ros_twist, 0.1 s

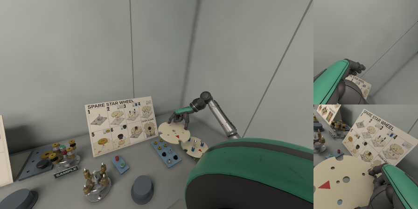R 338 -503 1032, -8 33 -94, 96 29 2, 46, tips 18 6 124, 16 91 124, 6 45 62, -10 43 56, -22 42 51. L 461 109 1292, -24 -97 1, -95 23 -19, 96, tips 15 12 123, 21 -106 124, 4 -106 125, -13 -107 122, -28 -104 102. Base. Head -46 22. Camera 98 -67 1387, 62 -67 -41, -71 -70 5

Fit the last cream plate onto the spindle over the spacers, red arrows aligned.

right_twist: {linear: {x: -0.099, y: -0.235, z: -0.072}, angular: {x: 0.05, y: 0.00, z: 0.41}}
right_gripper: {position: 0.031}
right_thumb: {thumb_x: 0.000, thumb_y: 0.000, thumb_z: 0.000}
right_index: {index_x: 0.000, index_y: 0.000, index_z: 0.000}
right_middle: {middle_x: 0.000, middle_y: 0.000, middle_z: 0.000}
right_ring: {ring_x: 0.000, ring_y: 0.000, ring_z: 0.000}
right_little: {little_x: 0.000, little_y: 0.000, little_z: 0.000}
left_twist: {linear: {x: 0.000, y: 0.000, z: 0.000}, angular: {x: 0.00, y: 0.00, z: 0.00}}
left_gripper: {position: 0.096}
left_thumb: {thumb_x: 0.000, thumb_y: 0.000, thumb_z: 0.000}
left_index: {index_x: 0.000, index_y: 0.000, index_z: 0.000}
left_middle: {middle_x: 0.000, middle_y: 0.000, middle_z: 0.000}
left_ring: {ring_x: 0.000, ring_y: 0.000, ring_z: 0.000}
left_little: {little_x: 0.000, little_y: 0.000, little_z: 0.000}
cmd_vel: {linear: {x: 0.000, y: 0.000}, angular: {z: 0.00}}
head: {pan: 0.00, tilt: 0.00}
